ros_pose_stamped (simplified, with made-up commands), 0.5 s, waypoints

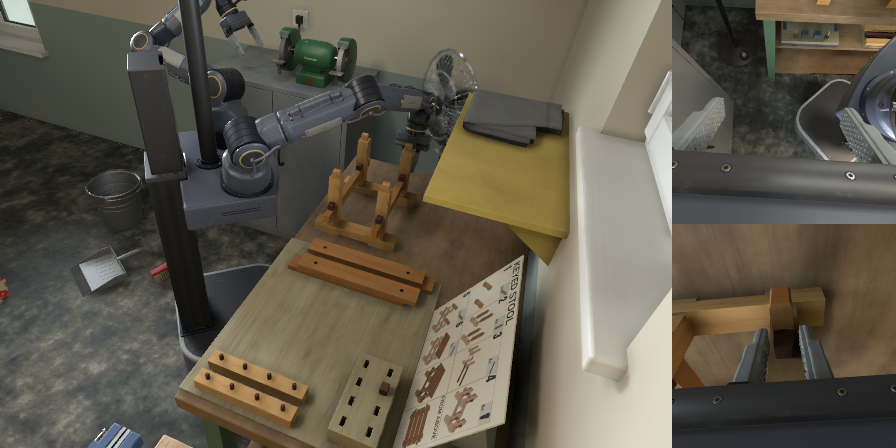R 605 -144 119, -17 -20 -97, 75 -67 0, 28. L 191 383 375, 43 -44 -79, -71 -70 0, 110. Base. Camera -113 -1309 928, 29 72 -62, 94 -33 5
right_pose: {position: {x: 0.6055, y: -0.1436, z: 0.1187}, orientation: {x: 0.905, y: 0.405, z: -0.120, w: 0.055}}
right_gripper: {position: 0.0280}
left_pose: {position: {x: 0.1913, y: 0.3828, z: 0.3753}, orientation: {x: 0.873, y: -0.363, z: 0.299, w: 0.125}}
left_gripper: {position: 0.1097}
base: {forward: 0.0000, left: 0.0000, turn_left: 0.000}

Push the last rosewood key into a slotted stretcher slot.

right_pose: {position: {x: 0.6179, y: -0.1287, z: 0.1503}, orientation: {x: 0.905, y: 0.405, z: -0.119, w: 0.055}}
left_pose: {position: {x: 0.1910, y: 0.3829, z: 0.3754}, orientation: {x: 0.873, y: -0.363, z: 0.300, w: 0.125}}
base: {forward: -0.0001, left: 0.0000, turn_left: 0.001}
